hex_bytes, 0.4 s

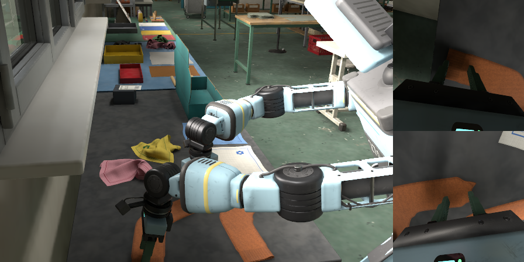R 20 673 1082, -1 100 0, 75 0 67, 45. L -117 675 802, -23 97 -5, -17 1 99, 45. Base. Camera 710, 1 40 92, 100 -2 0

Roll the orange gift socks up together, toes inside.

7FC7F68AD7FF7FE82D9747E280388B800800800973800800800
